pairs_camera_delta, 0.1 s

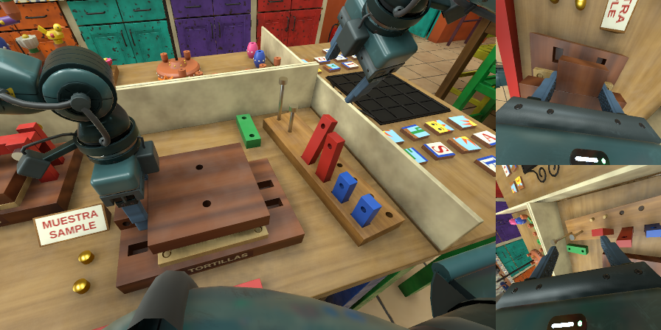R 169 -161 415, -5 23 97, 32 93 -20, 80. L -173 63 391, 0 70 71, -28 -69 67, 71. Base. Head -16 46. Camera 413, 0 -70 -71

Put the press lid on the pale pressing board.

R: position x=+0 y=+0 z=+0 | L: position x=+2 y=+7 z=+4 rotation rx=+0.1 ry=+0.9 rz=-0.8 grip=-10 | base forward=+0 left=+0 turn_left=+0.0
